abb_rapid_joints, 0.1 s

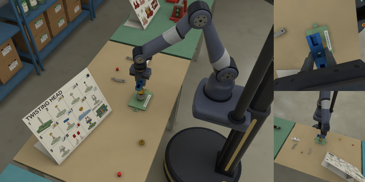R joints -19 37 90 -7 57 -67, 481 123 150, -1 -12 -99, -100 0 1, 32. Torso joints 590. Base. Camera 152 1077 1152, 24 -64 -73, -94 -35 0
MoveAbsJ [-19.4,36.6,89.5,-7.4,56.5,-66.6], vmax, fine, tool0;
g_MoveTo 31.8;
Set_torso [590.1];
Set_base [0.0,0.0,0.0];

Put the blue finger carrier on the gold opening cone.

MoveAbsJ [-19.3,37.9,90.0,-7.6,54.8,-66.4], vmax, fine, tool0;
g_MoveTo 0.0;
Set_base [0.0,0.2,0.0];
